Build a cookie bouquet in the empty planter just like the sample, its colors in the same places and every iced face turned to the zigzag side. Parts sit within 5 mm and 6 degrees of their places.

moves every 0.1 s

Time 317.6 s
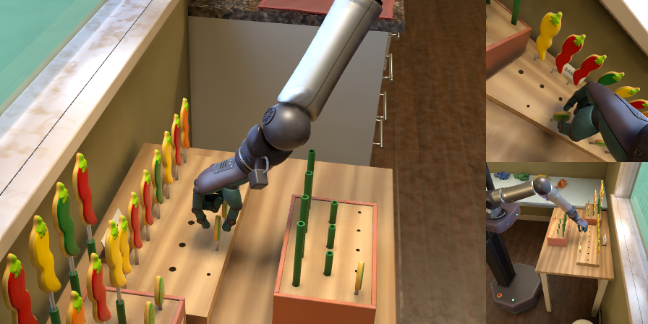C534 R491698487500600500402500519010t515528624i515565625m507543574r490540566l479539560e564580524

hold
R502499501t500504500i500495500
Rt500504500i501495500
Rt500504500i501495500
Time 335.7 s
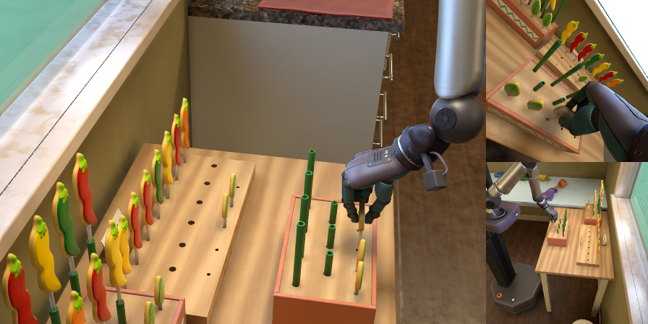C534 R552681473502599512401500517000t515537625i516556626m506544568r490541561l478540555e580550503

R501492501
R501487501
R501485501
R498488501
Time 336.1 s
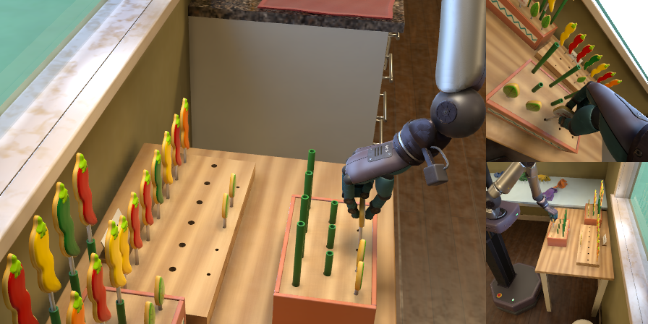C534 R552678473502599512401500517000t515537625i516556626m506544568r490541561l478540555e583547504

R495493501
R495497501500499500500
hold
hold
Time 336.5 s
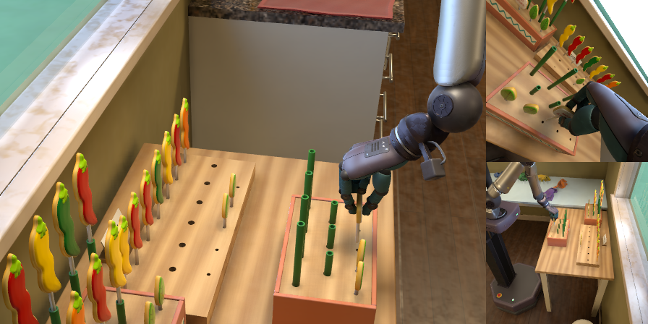C534 R551676473502599512401500516000t515537625i516556626m506544568r490541561l478540555e584546505

hold
hold
R503502500
R505505500499500501500
R506508500
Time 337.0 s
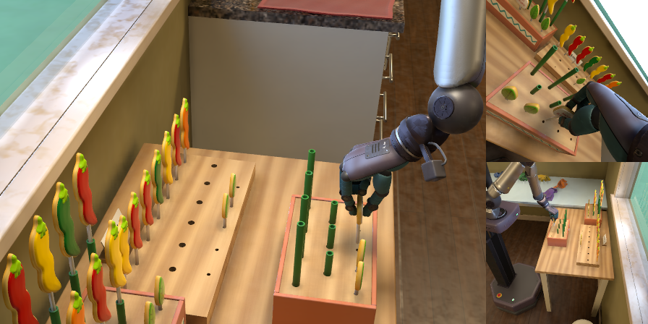C534 R551677473502599512401500516000t515537625i516556626m506544568r490541561l478540555e583547505

R505509500
R503507500
R502505500
R501505501
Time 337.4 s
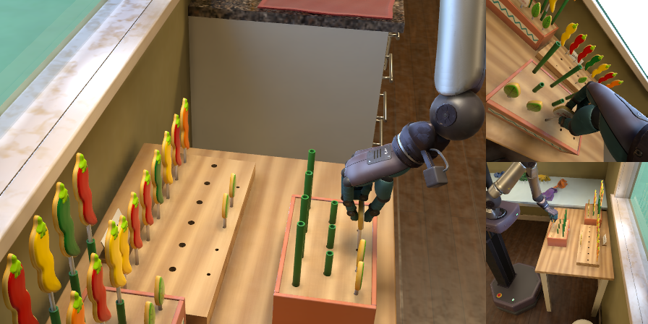C534 R552680472502599511401500516000t515537625i516556626m506544568r490541561l478540555e581549504

R501505501
R501506501
R501506500
hold
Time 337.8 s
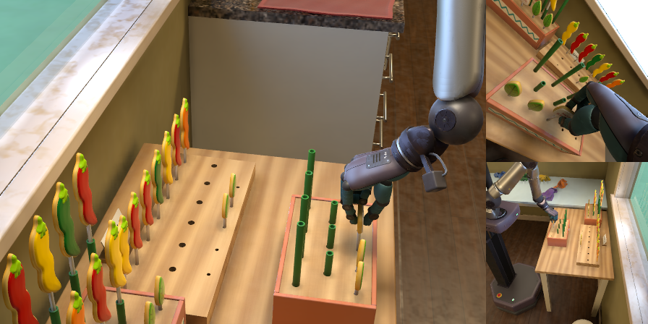C534 R552682472502599511401500516000t515537625i516556626m506544568r490541561l478540555e580551503

hold
hold
hold
R503507501500501502500e492510498
R504514502500502504500
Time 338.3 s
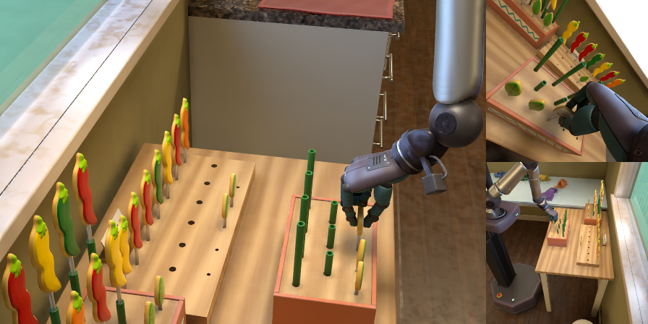C534 R552683473501599511401499517000t515537625i516556626m506544568r490541561l478540555e579552503

R505520502500503505500
R505521501500503505500
R504517501t502505498m500500499r500501499l501500499
R503513500
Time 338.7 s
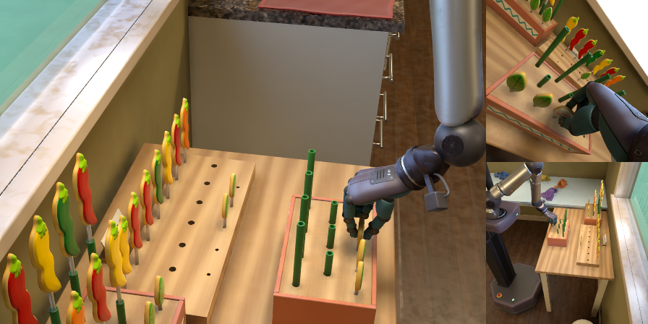C534 R553690473496599512402494519000t516537624i516556626m506544568r490541560l479540554e574559500

hold
hold
R501501501
hold
hold
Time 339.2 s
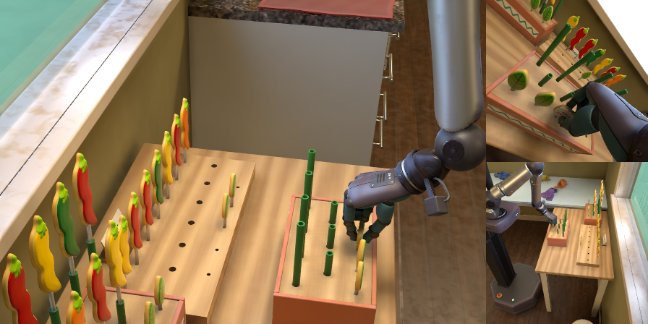C534 R553691473496599511402494520000t517537624i516556626m506544567r490541560l479540554e573561499

R501500501500498500500
R501500501500496500500
R501500501500494500500
R501500501500494500500
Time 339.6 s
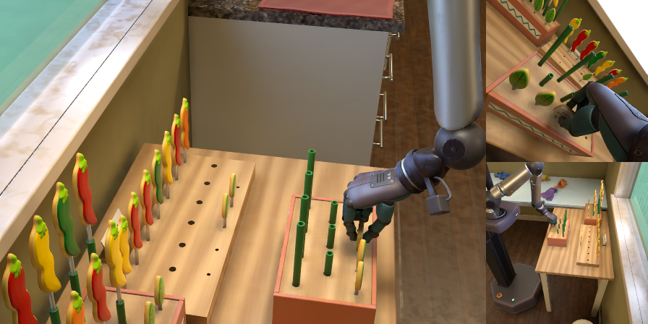C534 R553691473496599511401494516000t517537624i516556626m506544567r490541560l479540554e573561500

hold
hold
Rt500504499i501494498
hold
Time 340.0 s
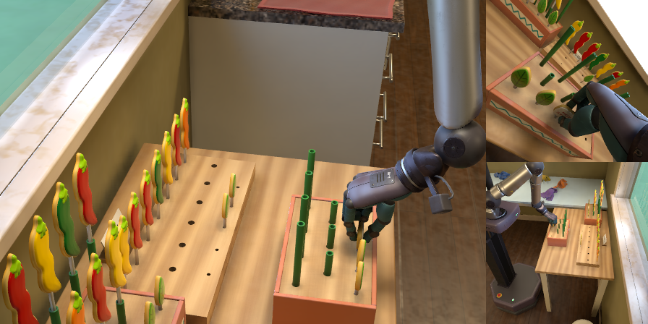C534 R553691473495599511401494513000t516537624i516556626m506544567r490541560l479540554e573560500

hold
Rt500502499i500497499
Rt500501500i500501500
Rt500498500i500503500
Rt500496500i499504500
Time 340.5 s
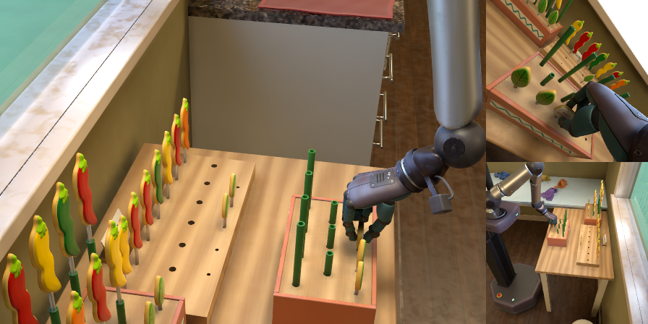C534 R553691473495599511401494513000t516535624i516558626m506544567r490541560l479540554e573561500

Rt500492500i499509500m500500502r500500502l500500501
Rt499495500i499507500r500499503l500499502
Rm500501503r500498503l500498503
Rm500500502r500499503l501499503
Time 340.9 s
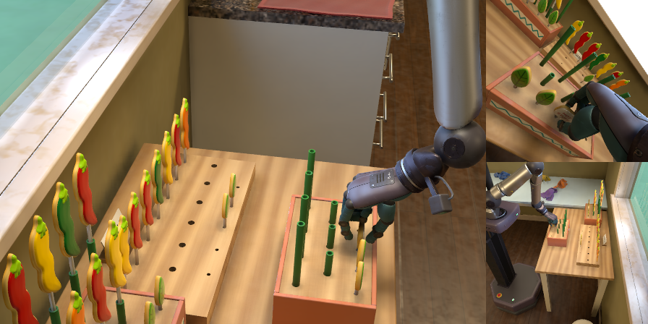C534 R553691473495599511401494513010t515529624i515565626m506544570r490540563l479539557e573561500

R502494501m500500502l500500502
R502484501i500499500m500500502r500500502l500500502
R501469501m500500502r500500502
R500455501m500500502
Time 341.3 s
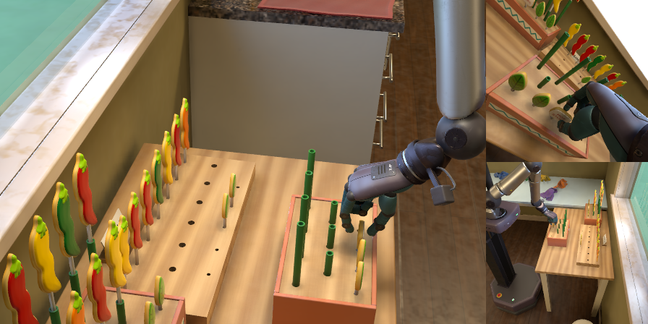C534 R553687473495599511401494513010t515529624i515565626m506544572r490540565l479539559e575557501

R496444503
R490437506500500499500m500500502
R478439513500501499500e549453526
R464449519500501498500
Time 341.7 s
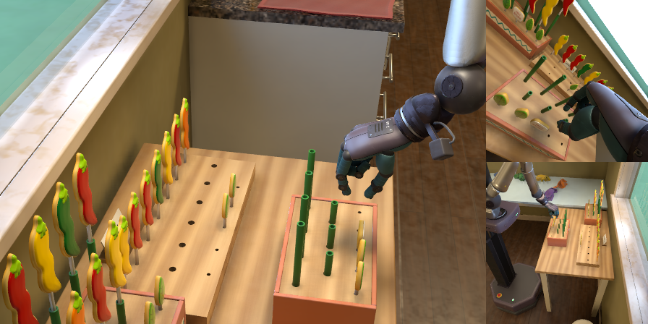C534 R548667475496599511401494513010t515529624i515565626m506544574r490540566l479539559e590540507

R451465526
R442481530500501498500
R437492533500501499500
R435499534500502499500
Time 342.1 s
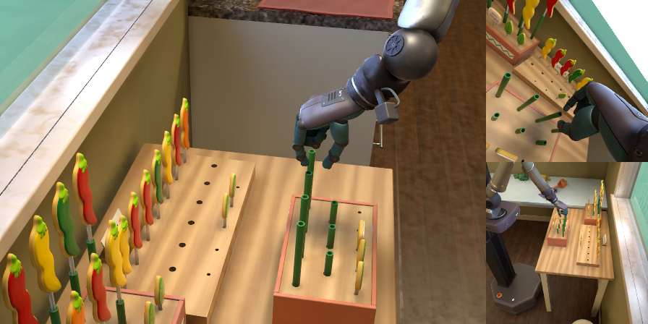C534 R530660484499599511401497515010t515529624i515565626m506544575r490540566l479539559e594537514

R435502535
R435503535500501499500
R436507535500501499500
R438513533500501499500
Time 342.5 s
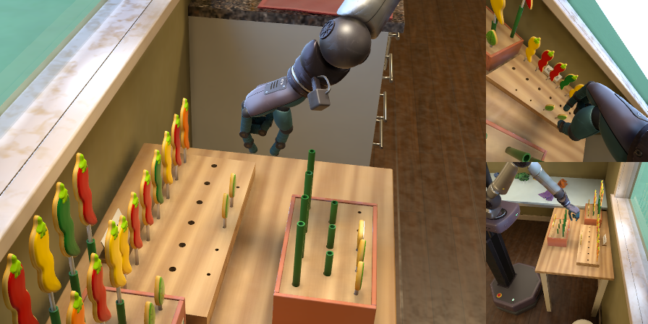C534 R509662496501599511401499516010t515529624i515565626m506544575r490540566l479539559e587543519

R446527529
R459543523501502500500
R474553515
R487554507500501500500
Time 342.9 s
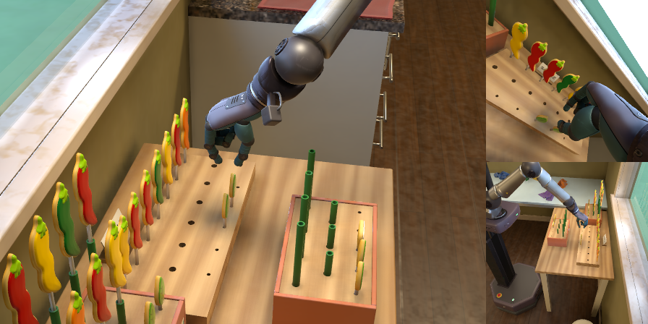C534 R496675503502599512402500518010t515529624i515565626m506544575r490540566l479539559e576556522

R496546503500501500500
R500535501
R502523500
R501512500500500500500
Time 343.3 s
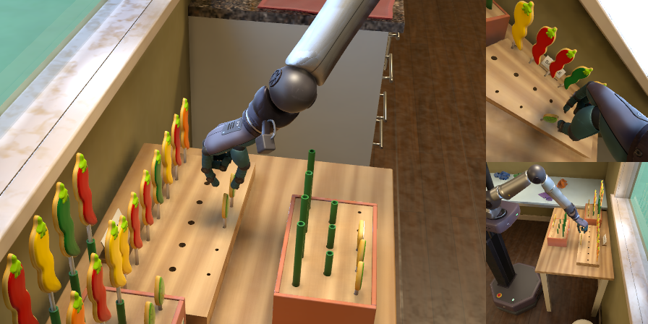C534 R495687503502599512402500519010t515529624i515565626m506544575r490540566l479539559e570565521

hold
hold
hold
hold
R501507501
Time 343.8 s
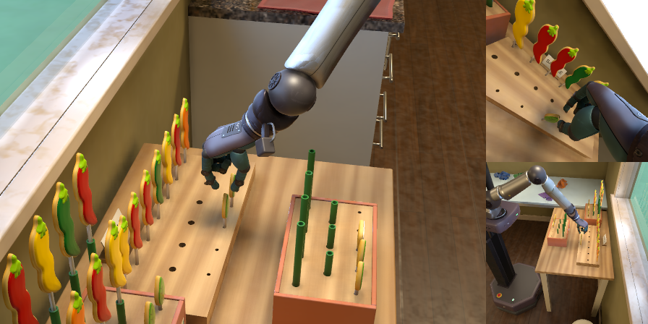C534 R495687503503599512402500519010t515529624i515565626m506544575r490540566l479539559e569566521

R501515502
R500523502
R500525502
R500521501
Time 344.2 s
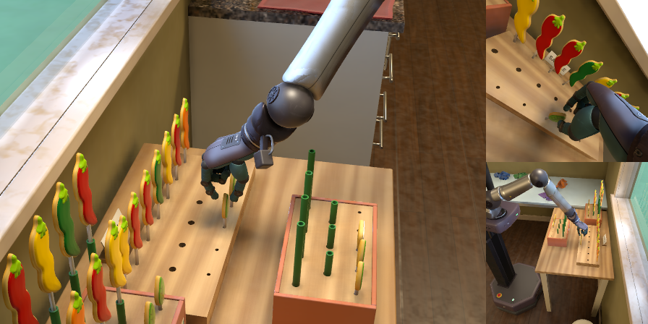C534 R495694504503599512402500519010t515529624i515565626m506544575r490540566l479539559e567570520

R501515501
R502508501
hold
hold
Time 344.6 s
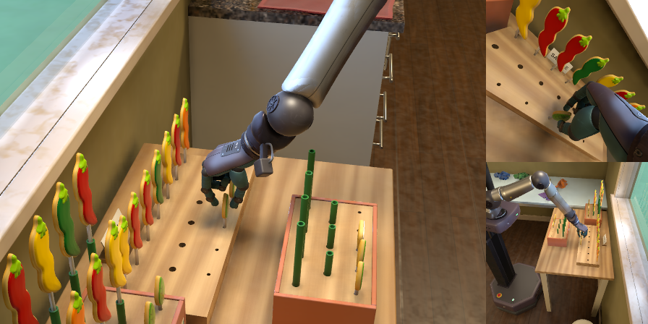C534 R495697504503599512402500518010t515529624i515565626m506544575r490540566l479539559e566573520

R501500500
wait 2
Rt500505500i500494500
hold
Ri501493500
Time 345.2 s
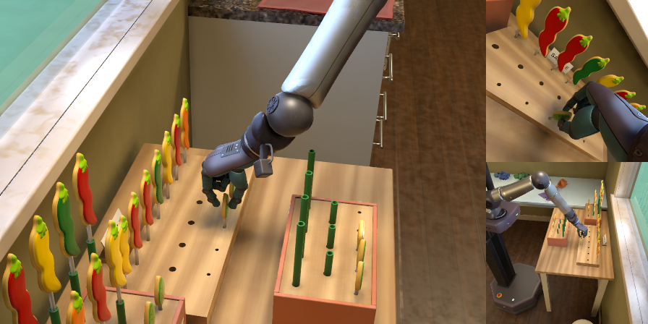C534 R495698503503599512402500519006t515531624i515562626m506544575r490540566l479539559e566573520

Rt500504500i501493500
Rt500504500i501494500
Rt500504500i501494499
Rt500503499i501494498m500500499r500500499
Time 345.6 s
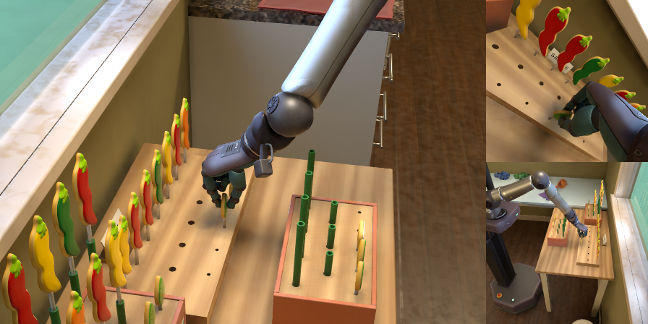C534 R495698503502599512402500519000t515535625i516556627m506544575r490540566l479539559e566573520

Rt500505498i501494497m500500497r500500497l501501498
R502494501
R502484501m500500497r500500497l501500497e505491505
R502470501m500500497r500500497l500500498
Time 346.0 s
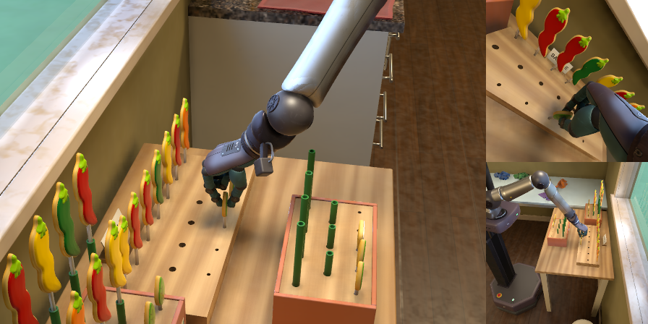C534 R495696503503599512402500519000t515535624i517555625m506544571r490540563l479539557e566572520

R503457500
R507447498t501505499i500495499m500500497r500501498l500501499
R514440496
R525440493
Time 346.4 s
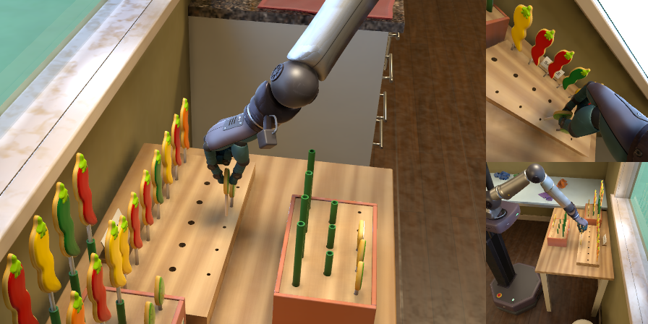C534 R496681503502599512402500519000t515535624i516555626m506544568r490541560l479540555e572561522

R537445489
R548454486
R556462483
R560469482
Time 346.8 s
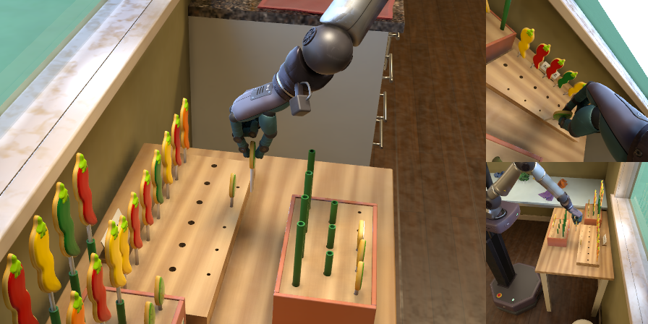C534 R509665498502599512402500518000t515535624i516555626m506544568r491541560l479540555e584546521

R563472482
R564475481
R565476481500499500500
R565480482
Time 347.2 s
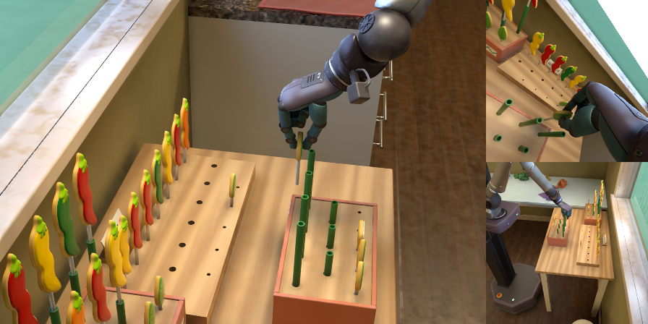C534 R529657492502599512402500518000t515535624i516555626m506544568r491541560l479540555e598535517

R566484484
R561500487
R549523491
R534541494
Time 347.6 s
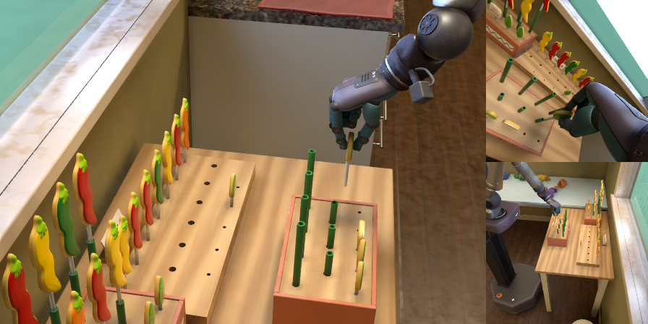C534 R546654487501599512402499518000t515535624i516555626m506544568r491541560l479540555e606529514

R519547497
R509542499
R504532500
R503521500
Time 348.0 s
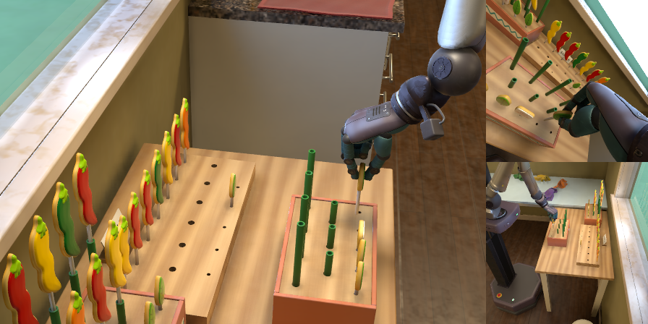C534 R552669486502599512402500518000t515535624i516555626m506544568r491541560l479540555e593537512

R502511500
hold
hold
hold
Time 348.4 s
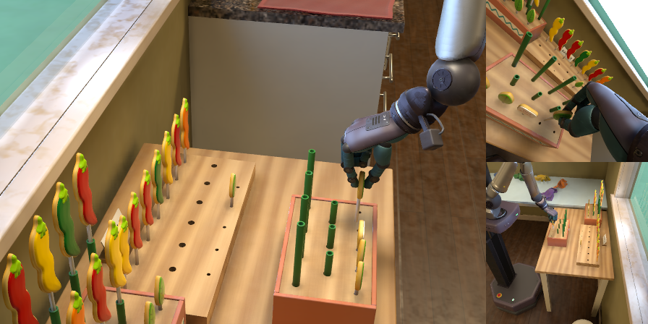C534 R552672486502599512402500518000t515535624i516555626m506544568r491541560l479540555e590540511

hold
R504503501
R506506501
R507509501
R505509501
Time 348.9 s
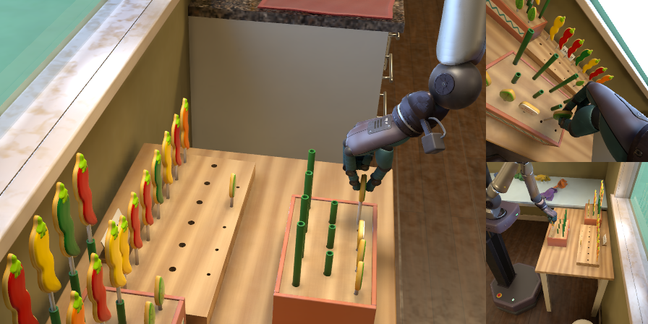C534 R554674486502599512402500518000t515535624i516555626m506544568r491541560l479540555e589541511

R504508500
R502507500
R501506500
R501506501
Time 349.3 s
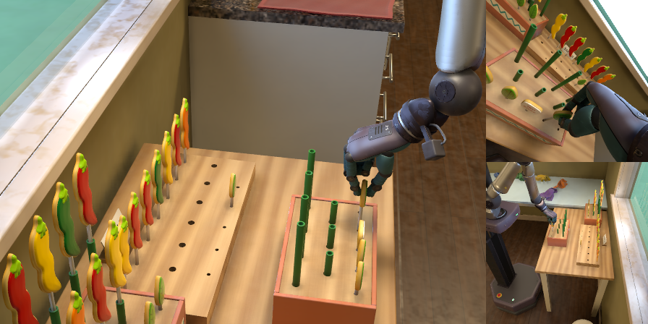C534 R554677486502599512402500518000t515535624i516555626m506544568r491541560l479540555e586543510

R501506501
R502505501e492507502
R502504500
hold
